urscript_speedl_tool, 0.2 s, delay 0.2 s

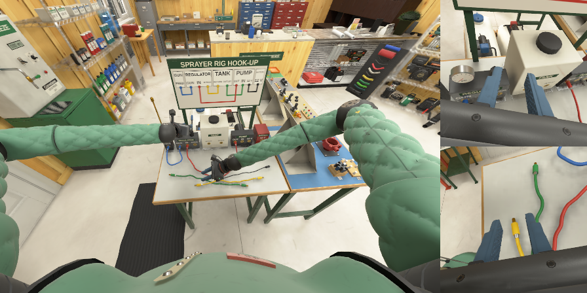R -93 738 428, -82 57 -6, -7 1 100, 34. L -187 550 646, 24 50 83, 96 0 -28, 34. Base. Head -1 48. Camera 834, 0 75 66, 100 0 0

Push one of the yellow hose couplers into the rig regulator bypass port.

speedl(in_tool([-0.030, -0.004, 0.033, 0.00, 0.00, 0.00]), a=5) # right
rq_move(175) # right
speedl(in_tool([0.190, 0.052, -0.089, -0.12, 0.03, 0.10]), a=5) # left
rq_move(177) # left
set_base([0.000, 0.000, 0.00])
set_head([0.00, 0.00])
